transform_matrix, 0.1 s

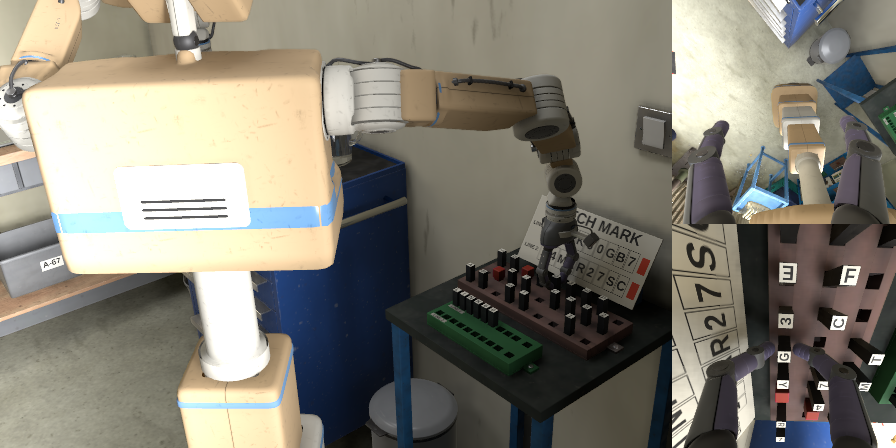R 294 -621 51, 0 0 -100, -64 77 0, 20, tips 0 -19 146, 0 18 146. L 398 98 388, 0 0 -100, 0 -100 0, 126, tips 0 75 146, 0 -74 147. Base. Camera -1059 -342 859, 89 11 -44, 9 -99 -8
right matrix: -0.768 -0.640 0.001 0.294 -0.640 0.768 0.002 -0.621 -0.002 0.000 -1.000 0.051; gripper: 0.020; thumb: 0.000 -0.019 0.146; index: 0.000 0.018 0.146
left matrix: 1.000 0.000 -0.002 0.398 0.000 -1.000 0.002 0.098 -0.002 -0.002 -1.000 0.388; gripper: 0.126; thumb: 0.000 0.075 0.146; index: 0.000 -0.074 0.147
base: 0.000 0.000 0.000

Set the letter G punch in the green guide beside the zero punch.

right matrix: -0.768 -0.640 0.001 0.294 -0.640 0.768 0.002 -0.621 -0.002 0.001 -1.000 0.051; gripper: 0.016; thumb: 0.000 -0.015 0.146; index: 0.000 0.014 0.146
left matrix: 1.000 0.000 -0.003 0.398 0.000 -1.000 0.001 0.098 -0.003 -0.001 -1.000 0.388
